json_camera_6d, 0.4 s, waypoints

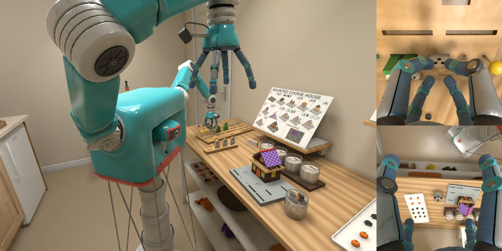R 78 -99 467, 5 94 33, 35 -33 88, 126, tips 0 -73 123, 72 0 123, 0 72 123, -72 0 123. L 176 12 1495, 6 94 33, -25 33 -91, 25, tips 0 19 123, 19 0 123, 0 -19 123, -19 0 123. Base. Camera 598, -5 -94 -33
{"right": {"position": [0.078, -0.099, 0.467], "rotation": [-0.934, -0.076, 0.349, 0.354, -0.328, 0.876], "gripper": 0.126, "thumb": [0.000, -0.073, 0.123], "index": [0.072, 0.000, 0.123], "middle": [0.000, 0.072, 0.123], "ring": [-0.072, 0.000, 0.123]}, "left": {"position": [0.176, 0.012, 1.495], "rotation": [0.967, 0.027, -0.253, -0.247, 0.333, -0.910], "gripper": 0.025, "thumb": [0.000, 0.019, 0.123], "index": [0.019, 0.000, 0.123], "middle": [0.000, -0.019, 0.123], "ring": [-0.019, 0.000, 0.123]}, "base": [0.000, 0.000, 0.000]}

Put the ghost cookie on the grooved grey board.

{"right": {"position": [0.078, -0.099, 0.467], "rotation": [-0.934, -0.077, 0.349, 0.354, -0.328, 0.876], "gripper": 0.126, "thumb": [0.000, -0.073, 0.123], "index": [0.072, 0.000, 0.123], "middle": [0.000, 0.072, 0.123], "ring": [-0.072, 0.000, 0.123]}, "left": {"position": [0.177, 0.030, 1.501], "rotation": [0.970, 0.039, -0.240, -0.238, 0.342, -0.909], "gripper": 0.028, "thumb": [0.000, 0.020, 0.123], "index": [0.021, 0.000, 0.123], "middle": [0.000, -0.021, 0.123], "ring": [-0.020, 0.000, 0.123]}, "base": [0.000, 0.000, 0.000]}
